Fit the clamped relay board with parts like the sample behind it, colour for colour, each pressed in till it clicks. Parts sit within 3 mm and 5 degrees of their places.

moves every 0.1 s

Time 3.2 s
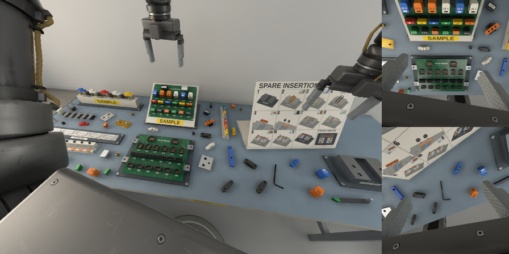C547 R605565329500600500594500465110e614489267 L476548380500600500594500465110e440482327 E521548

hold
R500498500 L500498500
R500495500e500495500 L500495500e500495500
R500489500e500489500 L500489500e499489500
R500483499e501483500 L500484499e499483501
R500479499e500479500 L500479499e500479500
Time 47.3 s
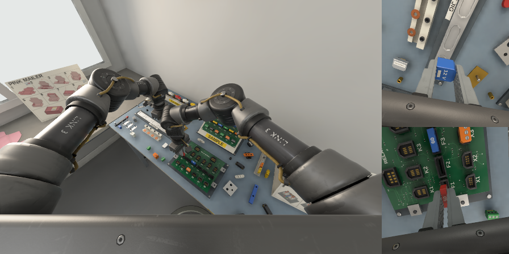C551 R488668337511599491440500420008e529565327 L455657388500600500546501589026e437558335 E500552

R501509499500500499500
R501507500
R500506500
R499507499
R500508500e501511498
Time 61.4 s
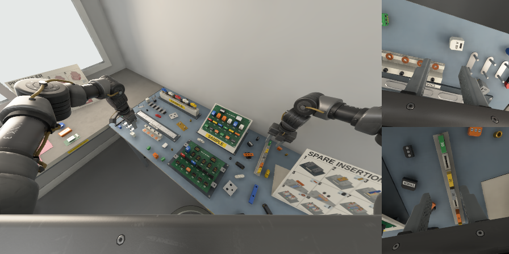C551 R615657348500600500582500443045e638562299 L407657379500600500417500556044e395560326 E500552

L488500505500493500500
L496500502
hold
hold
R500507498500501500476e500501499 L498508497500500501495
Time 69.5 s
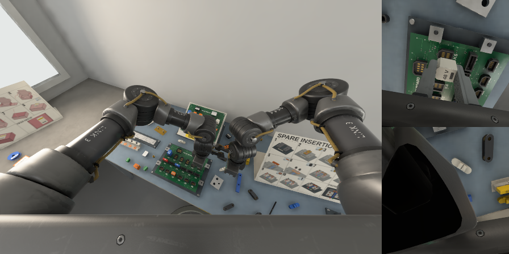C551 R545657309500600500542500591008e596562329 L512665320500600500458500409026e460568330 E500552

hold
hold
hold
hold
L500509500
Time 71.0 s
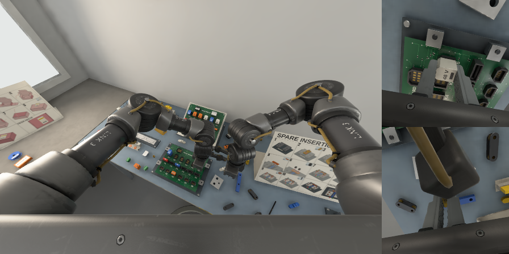C551 R545657308500600501542499591008e596563330 L513673322500600500459500409026e461574329 E500552

L500508500
L500502500
L500498500
L500497500
hold
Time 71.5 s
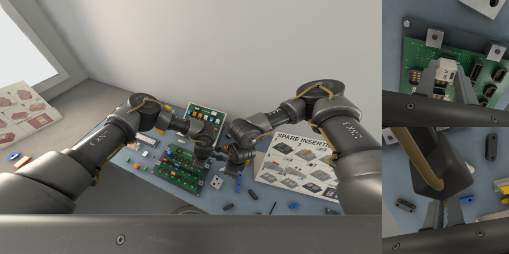C551 R545657308500600500542500591008e595562329 L512673320500600500459500409026e460574328 E500552

hold
L500497500500500500510
hold
hold
hold
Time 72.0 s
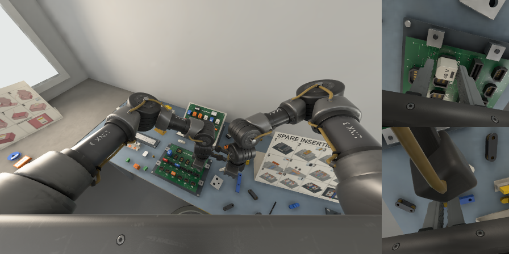C551 R545657308500600500542500591008e595562329 L512672321500600500459500409036e460574328 E500552

L500497499
L500494500
L498485501500499500500e497487504
L496474502500497500500e492479507
R496500500 L489465505500491500508e485475509
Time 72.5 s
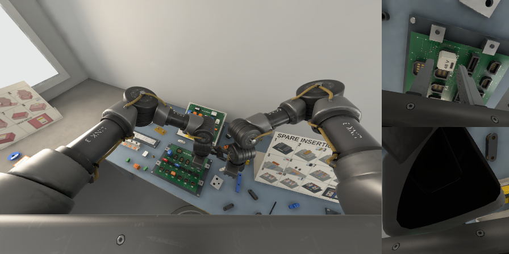C551 R545657308500600500542500591008e595562329 L511665321500600500462500408036e458569330 E500552

R489500501 L480462511500482500500e477475510
R475500504 L468465518500470500500e468469511
R460500506 L458471524500460500500e458473510
R445500507 L450476528500454500500e450476508
R434500507e434500510 L447479530499451499500e447475505
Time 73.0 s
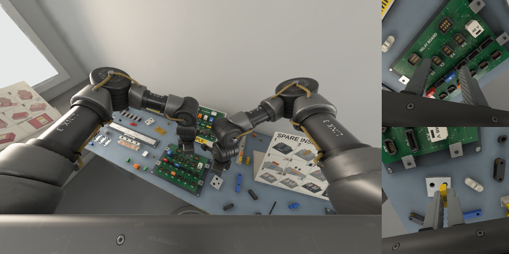C551 R527657310500600500542500591008e580563333 L493649331500600501520501402044e441556335 E500552

R431501508e432500505 L446479531499449500500e446477502
R433503507 L446478530500448500500e446482497
R443508505 L450480528500451500500e450488495
R457513504 L456483525500457500500e457488494
R473516503 L466487521500467501500e471485495
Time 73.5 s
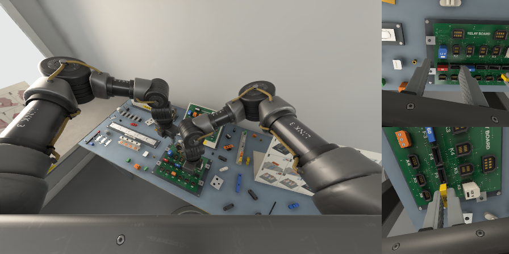C551 R501662313501600500542500591008e553566333 L470641345501600501584500446044e417548334 E500552

R488516502 L477491514500477501500e484486496
R497511501 L488494508500487501500e493489498
L496497502500494500500
hold
hold
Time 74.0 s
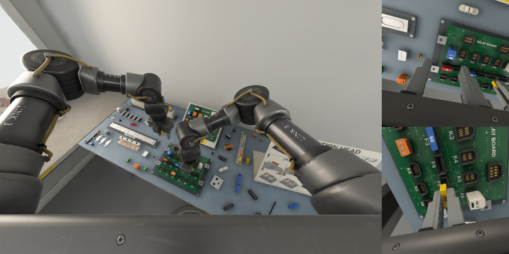C551 R498665313500600500542500591008e549569332 L465639348500600501592500461044e412544332 E500552

hold
R500505500
R501510500499499500500
R501514499
R500515500 L500500500
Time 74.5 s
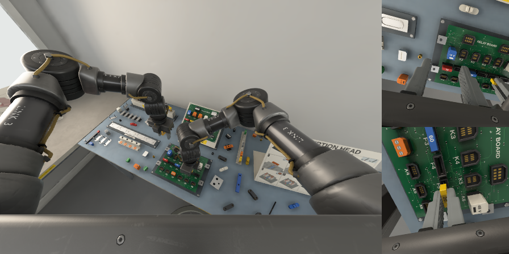C551 R498668313500600499541501591008e549572331 L465639348500600501592500461044e412544332 E500552

R500515500
R500515500
R500515500
R500515500
R499516500500500500500
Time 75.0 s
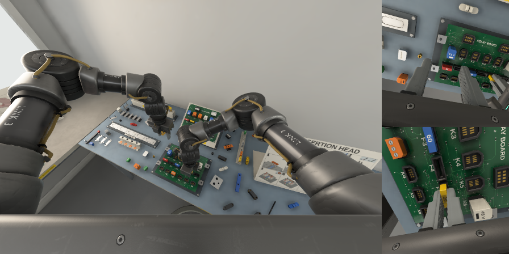C551 R498673314500600500541500591008e549575331 L465639348500600501592500461044e412544333 E500552

R499517500
R500517500
R501518499
R500516500
R500513500
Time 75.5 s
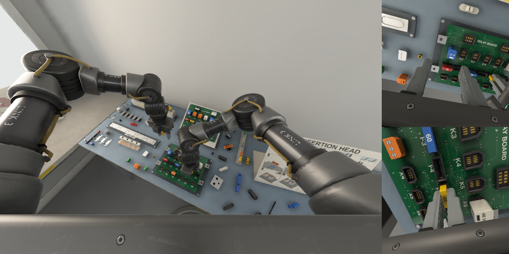C551 R498674314500600500541500591008e549576331 L465639348500600501592500461044e412544333 E500552

R499510500
R499507500
R499502500
R499497500
R499496500
